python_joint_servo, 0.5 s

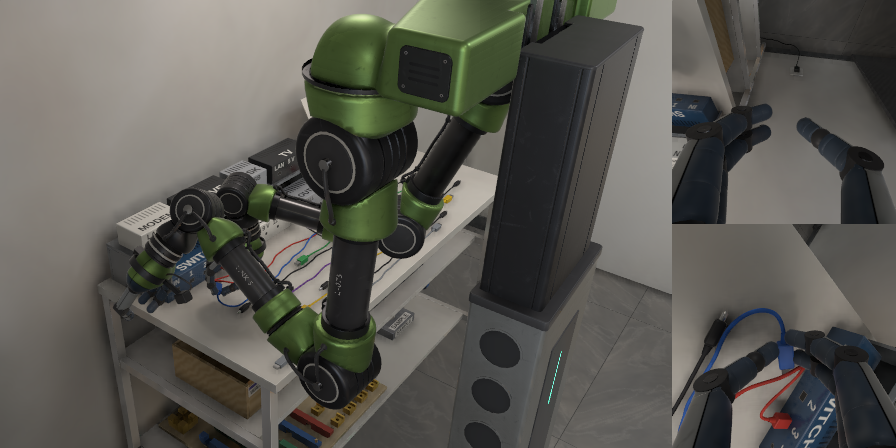R joints -23 16 85 -2 -112 -20, 556 6 830, 34 34 -88, 66 58 48, 7, tips 0 -13 144, 12 9 146, -12 14 147. L joints -3 -4 129 -41 -99 -95, 493 276 971, 43 -1 -90, 1 100 0, 24, tips 0 21 145, 12 -20 147, -12 -20 147. Torso joints 642. Base. Camera -354 920 1764, 48 -71 -51, -82 -57 3
right.servo_j([-0.405, 0.281, 1.476, -0.041, -1.947, -0.347])
right.gripper.move(0.007)
right.move_thumb(0.000, -0.013, 0.144)
right.move_index(0.012, 0.009, 0.146)
right.move_middle(-0.012, 0.014, 0.147)
left.servo_j([-0.047, -0.066, 2.253, -0.721, -1.723, -1.657])
left.gripper.move(0.024)
left.move_thumb(0.000, 0.021, 0.145)
left.move_index(0.012, -0.020, 0.147)
left.move_middle(-0.012, -0.020, 0.147)
torso.move(0.642)
base.move(0.000, 0.000, 0.000)

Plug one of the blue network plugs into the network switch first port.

right.servo_j([-0.394, 0.238, 1.534, 0.045, -1.935, -0.241])
right.gripper.move(0.000)
right.move_thumb(0.000, 0.005, 0.136)
right.move_index(0.012, -0.005, 0.139)
right.move_middle(-0.012, -0.003, 0.140)
